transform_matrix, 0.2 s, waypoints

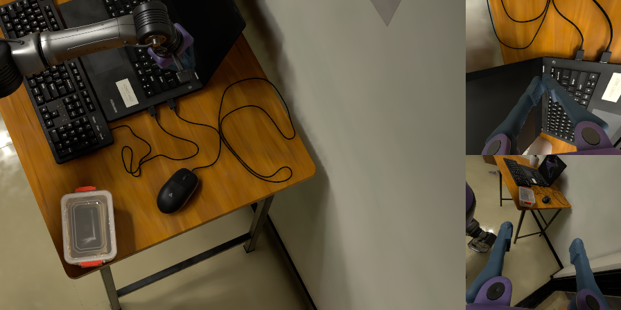R 447 -38 1025, -8 91 -42, 97 16 17, 100. L 350 801 853, 27 22 -94, -46 -83 -33, 0. Camera 615 -1 2349, -6 39 -92, 94 33 8
right matrix: -0.224 0.971 -0.078 0.447 0.391 0.163 0.906 -0.038 0.893 0.173 -0.416 1.025; gripper: 0.100
left matrix: 0.847 -0.456 0.273 0.350 -0.517 -0.826 0.225 0.801 0.123 -0.331 -0.935 0.853; gripper: 0.000

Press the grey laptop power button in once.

right matrix: -0.224 0.971 -0.079 0.447 0.391 0.163 0.906 -0.037 0.893 0.172 -0.416 1.024
left matrix: 0.847 -0.456 0.272 0.364 -0.517 -0.826 0.225 0.797 0.122 -0.332 -0.935 0.828
